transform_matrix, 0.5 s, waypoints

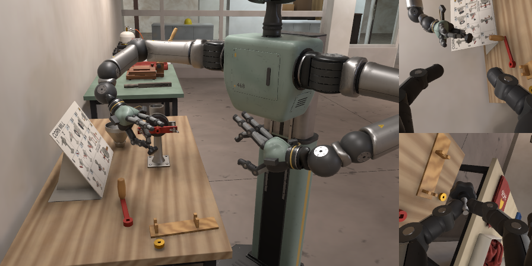R 465 -174 254, -13 81 -58, -10 57 82, 2, tips 0 -11 144, 23 83 143, 0 8 146, -23 82 144. L 372 156 301, 13 -98 -17, -5 17 -99, 49, tips 0 34 145, 23 -100 132, 0 -33 147, -23 -102 129. Base. Camera 1074 724 696, -64 -68 -36, -73 69 1
right matrix: -0.987 -0.097 -0.130 0.465 -0.162 0.567 0.808 -0.174 -0.005 0.818 -0.575 0.254; gripper: 0.002; thumb: 0.000 -0.011 0.144; index: 0.023 0.083 0.143; middle: 0.000 0.008 0.146; ring: -0.023 0.082 0.144
left matrix: -0.991 -0.048 0.126 0.372 -0.132 0.166 -0.977 0.156 0.026 -0.985 -0.171 0.301; gripper: 0.049; thumb: 0.000 0.034 0.145; index: 0.023 -0.100 0.132; middle: 0.000 -0.033 0.147; ring: -0.023 -0.102 0.129
base: 0.000 0.000 0.000

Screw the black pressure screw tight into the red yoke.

right matrix: -0.987 -0.066 -0.144 0.393 -0.158 0.348 0.924 -0.165 -0.011 0.935 -0.354 0.309; gripper: 0.000; thumb: 0.000 -0.001 0.139; index: 0.023 0.082 0.144; middle: 0.000 -0.010 0.137; ring: -0.023 0.081 0.144
left matrix: -0.850 -0.519 0.093 0.373 -0.018 -0.149 -0.989 0.060 0.527 -0.842 0.117 0.270; gripper: 0.050; thumb: 0.000 0.035 0.145; index: 0.023 -0.103 0.129; ring: -0.023 -0.101 0.130
